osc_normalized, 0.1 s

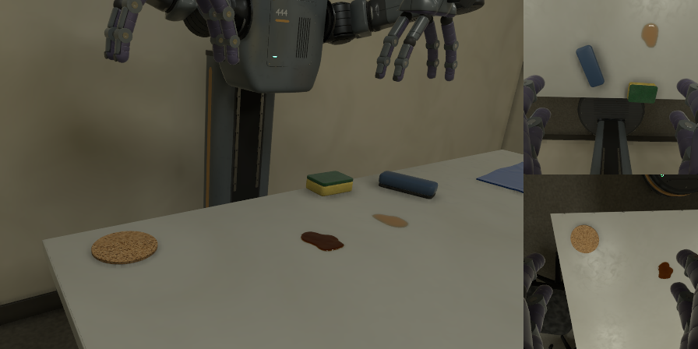R 476 -500 303, 0 0 -100, 0 100 0, 151, tips 22 -87 176, 22 87 176, -22 87 176, -22 -87 176. L 535 17 281, 0 0 -100, 0 -100 0, 151, tips 22 88 176, 22 -88 176, -22 -88 176, -22 88 176. Camera 1080 -764 333, -77 56 -32, 57 82 6

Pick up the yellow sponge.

[-0.001, 0.004, -0.001, 0.000, 0.000, 0.000, -1.00, 0.000, 0.000, 0.000, 0.000, 0.000, 0.000, 0.000, 0.000, 0.000, 0.000, 0.000, 0.000, 0.000, 0.000, 0.000, 0.000, 0.000, 0.000, -1.00, 0.000, 0.000, 0.000, 0.000, 0.000, 0.000, 0.000, 0.000, 0.000, 0.000, 0.000, 0.000]
